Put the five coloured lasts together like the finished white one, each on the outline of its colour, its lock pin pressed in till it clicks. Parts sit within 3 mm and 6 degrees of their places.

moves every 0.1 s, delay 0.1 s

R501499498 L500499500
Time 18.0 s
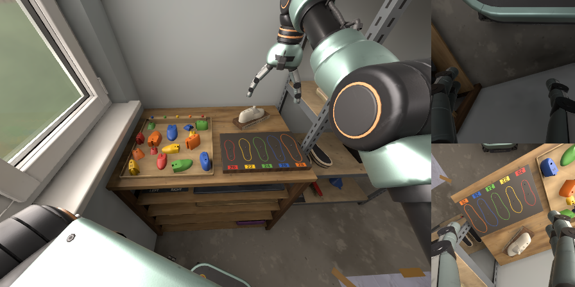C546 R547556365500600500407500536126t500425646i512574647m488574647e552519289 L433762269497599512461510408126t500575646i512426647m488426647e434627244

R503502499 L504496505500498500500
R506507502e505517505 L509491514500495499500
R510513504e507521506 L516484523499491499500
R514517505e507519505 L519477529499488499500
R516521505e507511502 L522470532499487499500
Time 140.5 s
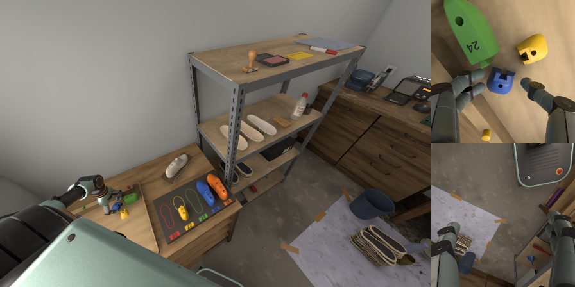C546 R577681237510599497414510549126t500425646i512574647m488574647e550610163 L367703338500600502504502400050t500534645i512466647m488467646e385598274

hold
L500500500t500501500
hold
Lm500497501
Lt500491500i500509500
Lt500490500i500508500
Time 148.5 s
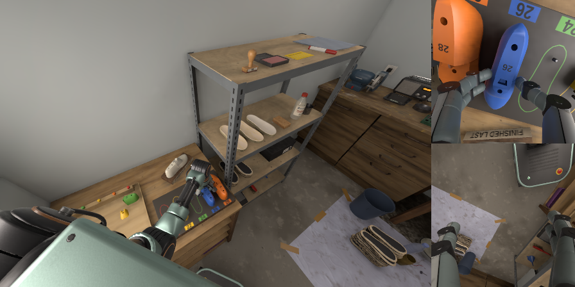C546 R576681237510600497414510549126t500425646i512574647m488574647e549610163 L487690352503600507430507429040t500526646i512474648m488464647e456627274

Lt500501499i500497500m500497500
L500498500t500503500i500496500m500495500
L500496500t500510500i500490500m500493500
L500493500i500492499m500496500
L499489499t500506500i500495499m500501500
L494484499i500499499m500504500
L485480498m500506500
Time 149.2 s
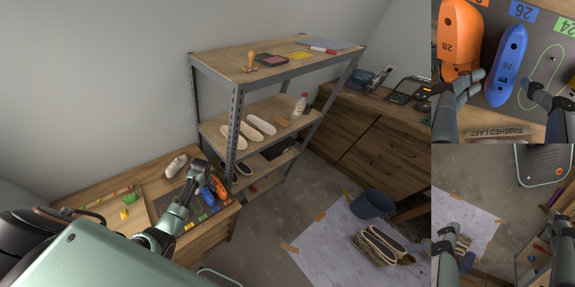C546 R576681236509600497414510549126t500425646i512574647m488574647e549610163 L487687352503600507430507429056t500535646i512465647m488459647e456627273

L472481498500498500500m500505500
L459484497499493500500
L449488497499486500500
L442492496499481500500
L437495496498477500500
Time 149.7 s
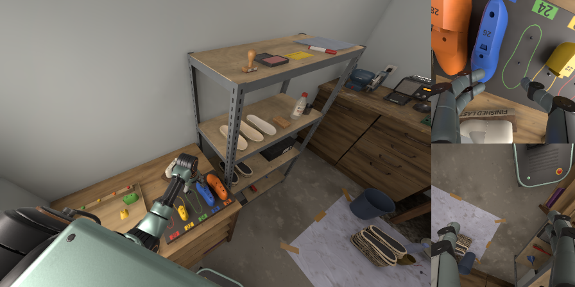C546 R576681237509600497414510549126t500425646i512574647m488574647e549610163 L471679351502600507437507422053t500535646i512466647m488465647e440627273

L436498496498476500500
L438499497498476500500
L438499496498476500500
L438499496499476500500
L437499496499475500500
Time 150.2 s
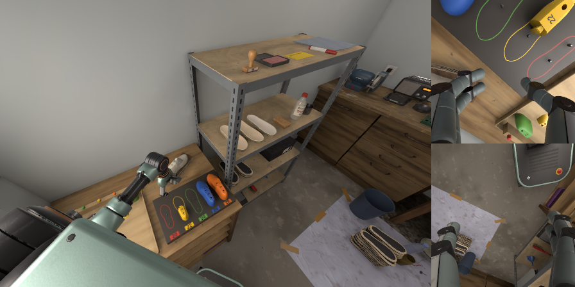C546 R577681236510600497414510549126t500425646i512574647m488574647e550610163 L438678350500600504475504403053t500535646i512466647m488465647e407617274

L437499496499476500500
L437500496498476499500
L439502496498476499500
L440506497499476499500
L444510497499478500500
